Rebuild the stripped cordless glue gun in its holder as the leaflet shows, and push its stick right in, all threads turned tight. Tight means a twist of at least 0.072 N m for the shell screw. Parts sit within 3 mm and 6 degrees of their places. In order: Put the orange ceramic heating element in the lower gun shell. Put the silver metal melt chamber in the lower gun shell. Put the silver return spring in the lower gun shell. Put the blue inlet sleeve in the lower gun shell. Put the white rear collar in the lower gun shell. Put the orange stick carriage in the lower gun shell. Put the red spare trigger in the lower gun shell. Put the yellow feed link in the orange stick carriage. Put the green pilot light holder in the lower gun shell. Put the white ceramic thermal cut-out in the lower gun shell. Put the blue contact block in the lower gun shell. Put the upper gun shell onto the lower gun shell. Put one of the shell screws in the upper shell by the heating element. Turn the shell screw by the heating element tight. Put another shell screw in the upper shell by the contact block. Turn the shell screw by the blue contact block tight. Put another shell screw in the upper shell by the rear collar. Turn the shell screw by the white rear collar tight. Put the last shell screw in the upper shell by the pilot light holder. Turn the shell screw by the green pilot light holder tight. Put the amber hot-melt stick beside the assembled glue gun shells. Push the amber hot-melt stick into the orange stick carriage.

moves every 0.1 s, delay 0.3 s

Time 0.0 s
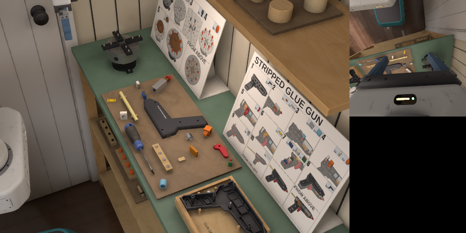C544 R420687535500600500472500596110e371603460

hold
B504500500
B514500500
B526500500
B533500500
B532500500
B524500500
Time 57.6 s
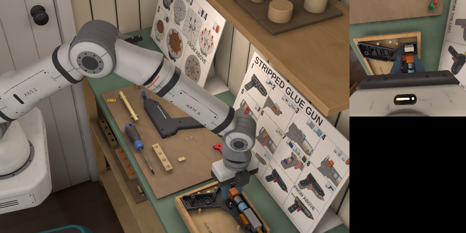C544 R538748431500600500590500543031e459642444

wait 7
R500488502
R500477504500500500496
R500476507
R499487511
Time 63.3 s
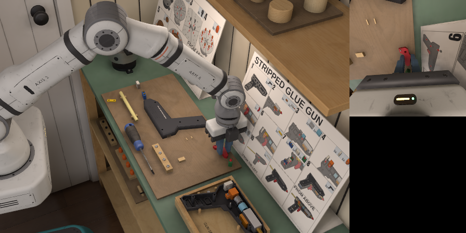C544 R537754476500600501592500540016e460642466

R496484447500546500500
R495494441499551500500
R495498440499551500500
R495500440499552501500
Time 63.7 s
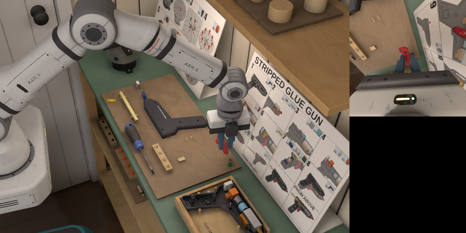C544 R536742464500600501600500502016e455636458

R495500441500551500500
R496500446500547500500
R496501454499540500500
R497505466499530500500
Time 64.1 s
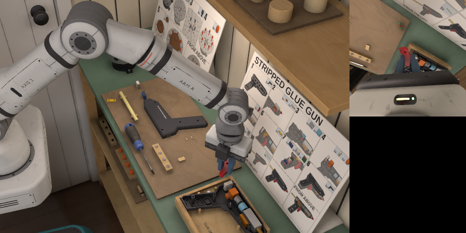C544 R534741436500600501570501429016e454635447

R498509477499520500500
R499507488500510500500
hold
hold
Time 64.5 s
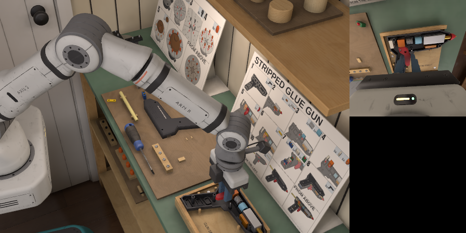C544 R533742422500600500534500406016e454637439

hold
hold
hold
hold
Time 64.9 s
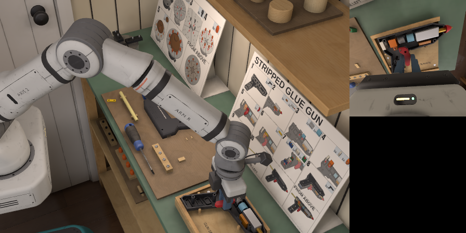C544 R533743420500600500529500404016e454637439

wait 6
R500506501500501500500
R499513501
R499516501
R500512500
R500506500
hold
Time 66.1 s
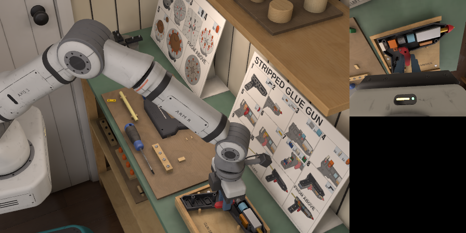C544 R533747421500600500528500404016e456639439

hold
R499500500500500500510
R499500500500500500506
hold
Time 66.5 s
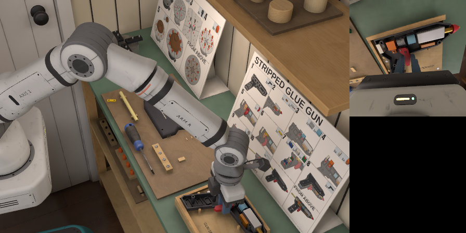C544 R533749421500600500528500404016e456640438

hold
hold
hold
hold
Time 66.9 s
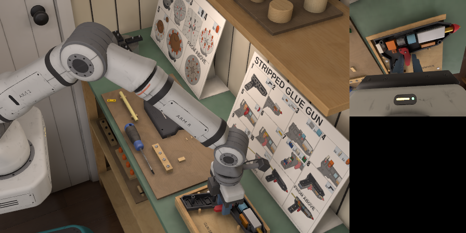C544 R532749421500600500528500404022e456640438

hold
R499486502500499500500
R495474507500498499514
R484473523501493497500
R471484539501488496500
R463493551502485495500
R461497554503484494500
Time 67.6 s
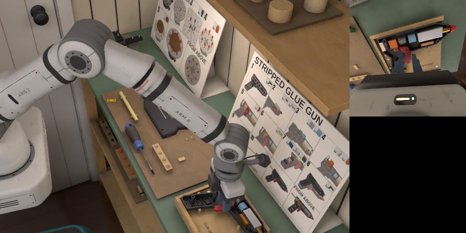C544 R531743422501600500530500405023e451634441

R460499555504483494500
R460499556504483495500
R459499556504483495500
R459499556505483495500
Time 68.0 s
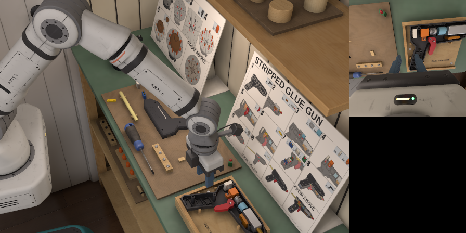C544 R515740445509599505552500415036e439621450

R459499556505483496500
R459499556505484496500
R459500556505484496500
R459500556506483496500
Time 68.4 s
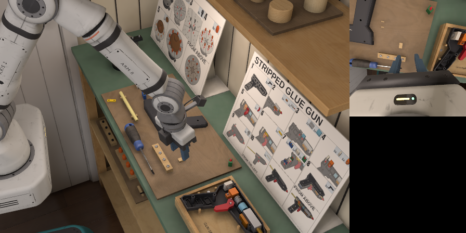C544 R500740465514598513569500428036e427614458

R459499557507483497500
R459499557507483497500
R459499557507483497500
R459499557507483498500
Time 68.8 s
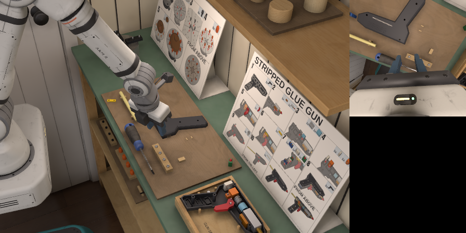C544 R483740488516596522584499445036e417609465

R459500557507483498500
R459504556507483499500
R460515552507484499500
R464525547506486500500
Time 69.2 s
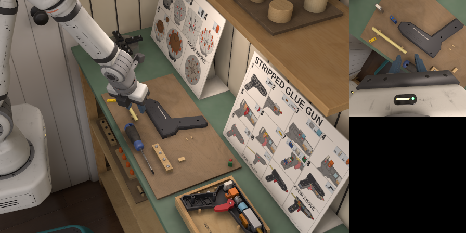C544 R466739511513593534594500466036e410608471

R472527536505489500500
R480522526504492500500
R490512513503495500500
R496505505
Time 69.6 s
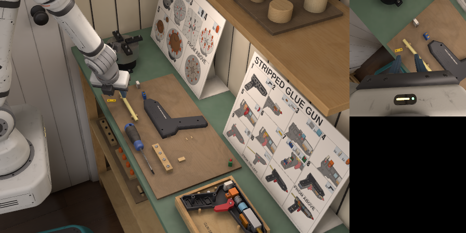C544 R451746530506590543599500486036e414611482

hold
hold
hold
hold
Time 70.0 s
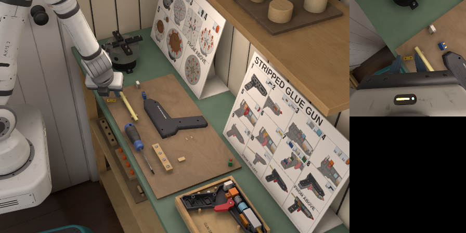C544 R447751535504589546600500492036e416613485

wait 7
R500507502500498500500
R500514503500495500500
R501517503
R501513500
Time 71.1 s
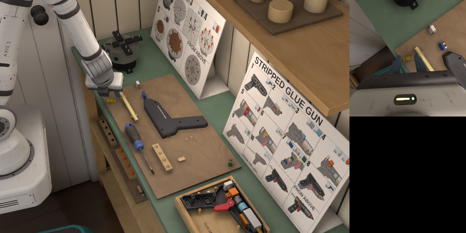C544 R447753536503589546600500494036e417614486

R500507499
hold
hold
R500500501
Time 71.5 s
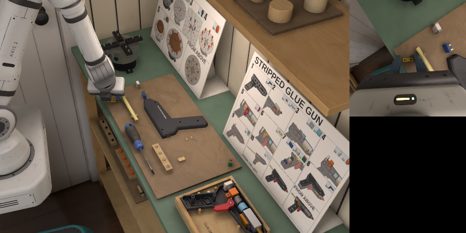C544 R447757536502589546600500496036e422617489

R500500501500500500464
hold
hold
hold
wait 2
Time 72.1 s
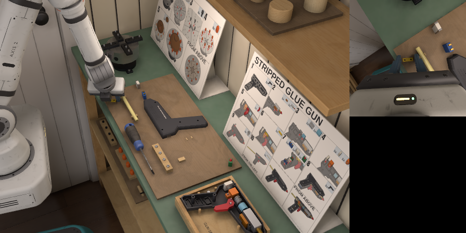C544 R447757536502589546600500496030e422617489

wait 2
R501486498
R504471495500501500500
R514460484500505500500
R524461473500509500500
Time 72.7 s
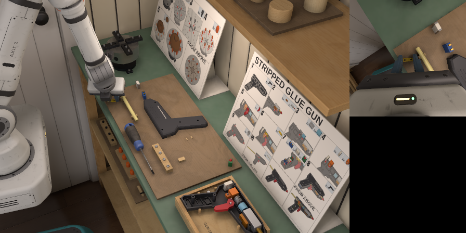C544 R447757536502589546600500496027e421616488

R535472461500512500500
R540485453500514500500
R544495449499515500500
R545499449499515500500
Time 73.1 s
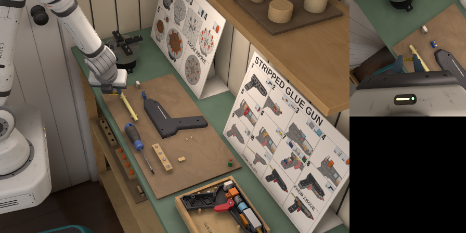C544 R454742528505588546599500488028e411609475

R545501448499516500500
R544501448500516500500
R545501448500516500500
R545501448499515499500
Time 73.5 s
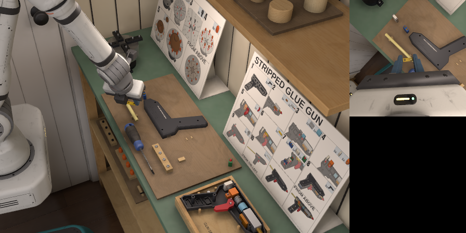C544 R471739508514589544595500469027e415609466

R545501447499515499500
R545500447499516499500
R545501447500516500500
R545501448500516500500
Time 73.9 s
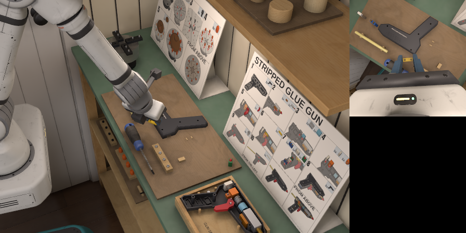C544 R489739487523589540586500449027e423612459

R545501447500516500500
R545500447499516499500
R545500447499516499500
R545501447499515499500
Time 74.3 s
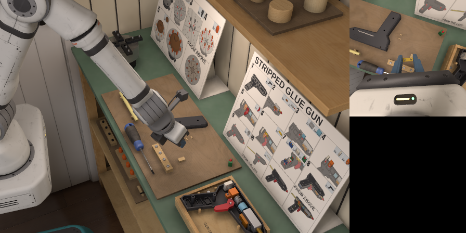C544 R510739463532589533571501430027e431616451

R544501448500515500500
R542501451500515500500
R533505461500512499500
R523509472499508499500
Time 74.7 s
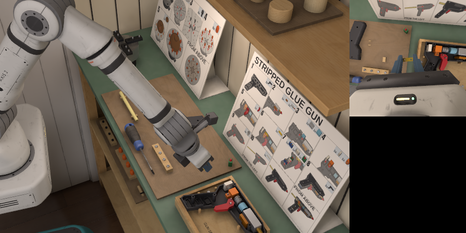C544 R525739444538589526557500418027e439623442

R512508486
R505503496500502500500
hold
hold
